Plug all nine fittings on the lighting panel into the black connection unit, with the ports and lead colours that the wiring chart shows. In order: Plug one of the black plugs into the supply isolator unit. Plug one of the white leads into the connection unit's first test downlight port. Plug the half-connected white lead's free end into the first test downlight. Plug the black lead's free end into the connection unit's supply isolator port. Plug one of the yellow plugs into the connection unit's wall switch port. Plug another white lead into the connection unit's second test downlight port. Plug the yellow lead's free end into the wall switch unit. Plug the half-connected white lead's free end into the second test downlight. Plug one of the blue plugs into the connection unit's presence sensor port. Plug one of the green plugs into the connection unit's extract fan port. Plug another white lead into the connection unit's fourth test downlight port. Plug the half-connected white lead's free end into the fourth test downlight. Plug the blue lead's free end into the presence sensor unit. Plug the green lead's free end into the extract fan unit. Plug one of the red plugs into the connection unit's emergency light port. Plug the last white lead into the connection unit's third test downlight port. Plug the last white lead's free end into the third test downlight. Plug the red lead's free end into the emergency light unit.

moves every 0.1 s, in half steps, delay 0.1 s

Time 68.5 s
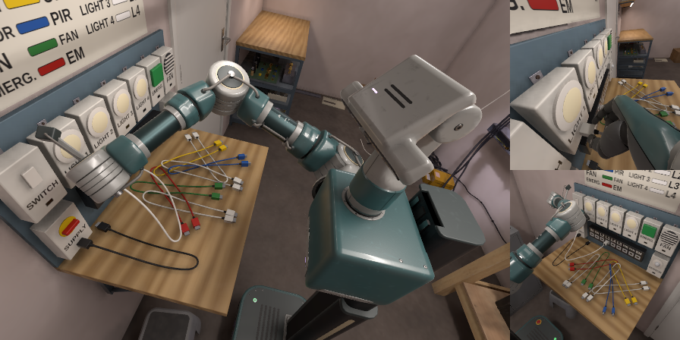C546 R418622349434574512521504598008t511535623i515570626m507545563r490543556l478542551e494570380

R518520423504496506500t502494501i500498499m500499506r500499504l500499504
R505558424504496506500t503494501i500496499l500499503
R501586444504496506500m499500506r500499506l501499505
R504606471502496505500t502498501m499500506r500500504
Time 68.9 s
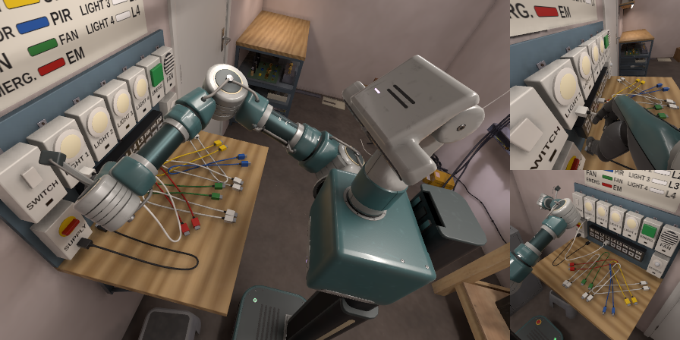C546 R421628335430571511518502598013t514528624i515569625m507544568r490542560l478540554e490576370

R505614489502496505500i500499500r500500503l500500503
R504616500502496505500m500500502r500500502l500500502
R499614506m500500502r500500502
R494604519502496505500
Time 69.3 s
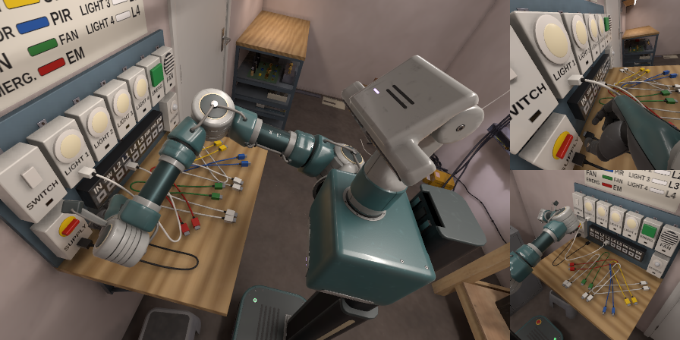C546 R422651333428568511516501599014t515527624i515568625m506543573r490541564l478540558e486589367

R488592532502496505500r500499501l501500501
R484578543502496505500r500499501
R482566547502496505500e501558529
R485548539l500499501e503548528
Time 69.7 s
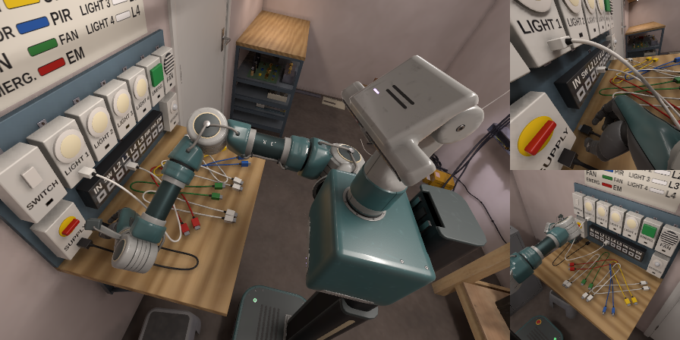C546 R418670340425565510513500599014t515527624i515568625m506543574r490540565l479540559e486600371

R491532526501498503500
R494512513
hold
hold
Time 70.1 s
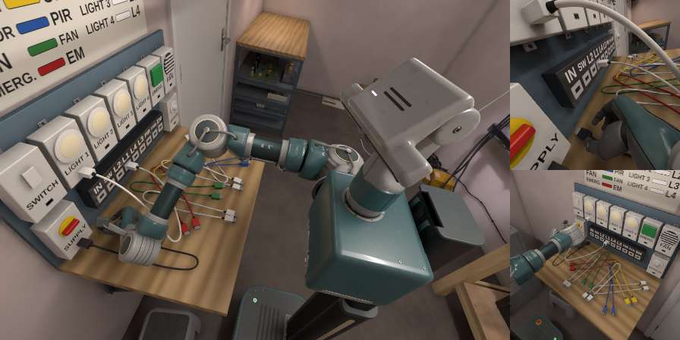C546 R416675345424564510512499599014t515527624i515568625m506543574r490540566l478539560e486604373

hold
R494508499499500502500
R486516503499502502500
R477528503500502504500
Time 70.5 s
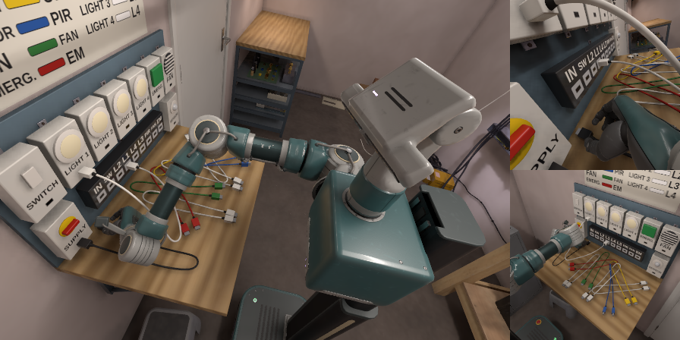C546 R414677346423563510512500599014t515527624i515568625m506543574r490540566l478539560e486605372

R473534506500502504500
R481534505
R491524500
R499512497
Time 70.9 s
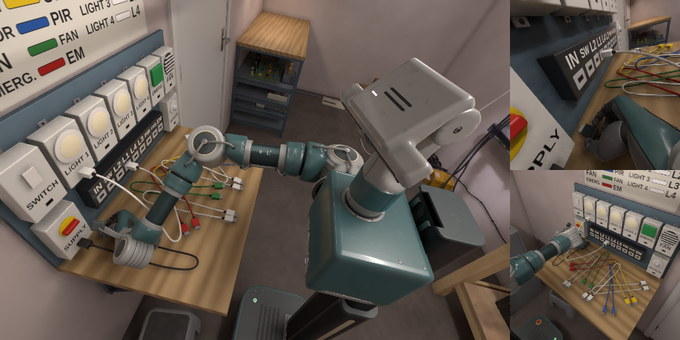C546 R410684347422562510513500599014t515527624i515568625m506543574r490540566l478539560e486611369

R503504499
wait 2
Rt500505500i500495500
hold
Rt500505500i500495500
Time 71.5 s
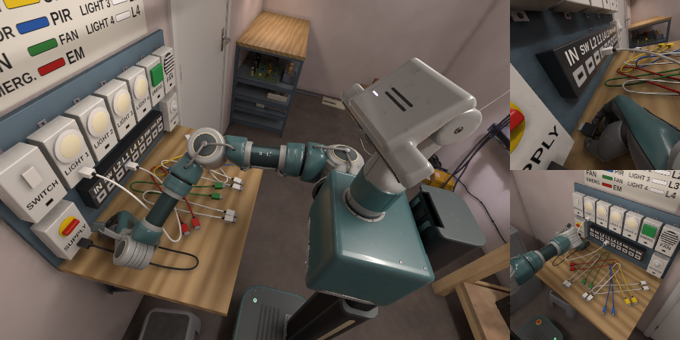C546 R410684347423562510513500599011t515529624i515566626m506543574r490540566l479539560e486611369

Rt501506498i501493498
Rt502520493i503480493m500500498r500500498l500501498
Rt504532486i506468485m500500497r500500497l501500497
R507496499t504535483i506465482m500500497l501501497
